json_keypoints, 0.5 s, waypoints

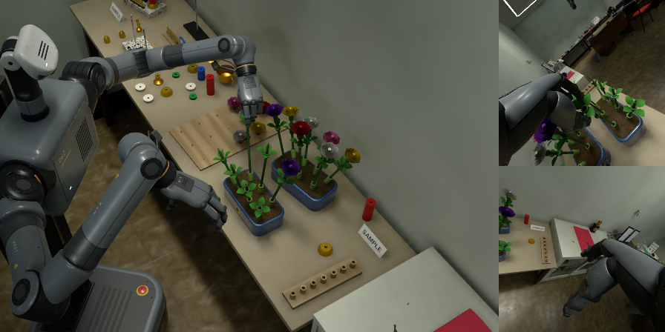R 500 -176 1260, 0 0 -100, 100 0 0, 96, tips 17 -13 122, 29 106 123, 6 107 125, -18 107 121. L 520 348 1047, 12 -24 -96, -42 87 -26, 10, tips 17 -27 123, 25 -63 124, 6 -45 64, -13 -42 56. Base. Camera 758 -931 2333, -12 64 -76, 98 19 1
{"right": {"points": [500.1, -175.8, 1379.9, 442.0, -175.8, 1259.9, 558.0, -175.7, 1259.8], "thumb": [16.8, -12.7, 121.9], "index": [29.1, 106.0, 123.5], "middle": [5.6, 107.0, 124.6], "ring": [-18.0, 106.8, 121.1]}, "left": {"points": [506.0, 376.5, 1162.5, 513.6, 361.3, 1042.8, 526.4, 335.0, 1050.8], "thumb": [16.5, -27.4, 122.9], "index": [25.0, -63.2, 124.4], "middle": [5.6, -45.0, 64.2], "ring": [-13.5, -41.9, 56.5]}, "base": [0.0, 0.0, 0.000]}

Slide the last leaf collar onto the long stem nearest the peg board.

{"right": {"points": [500.2, -175.7, 1379.8, 442.2, -175.6, 1259.8, 558.2, -175.6, 1259.8]}, "left": {"points": [507.8, 372.0, 1150.6, 517.6, 352.3, 1032.3, 526.0, 335.0, 1037.5], "thumb": [17.6, -35.5, 121.2], "index": [24.0, -54.1, 121.9], "middle": [5.6, -45.0, 64.1], "ring": [-13.3, -41.9, 56.4]}}
